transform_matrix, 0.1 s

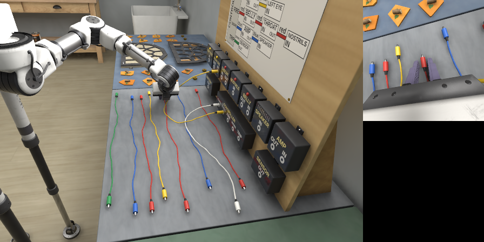R 699 251 17, 1 65 -76, 100 -2 0, 22. Base. Camera 574 -711 574, 18 79 -58, 98 -19 5
matrix: 0.011 1.000 0.011 0.699 0.762 -0.016 0.647 0.251 0.647 0.001 -0.762 0.017; gripper: 0.022
base: 0.000 0.000 0.000

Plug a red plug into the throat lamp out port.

matrix: 0.011 1.000 0.012 0.699 0.762 -0.016 0.647 0.252 0.647 0.002 -0.762 0.017; gripper: 0.000
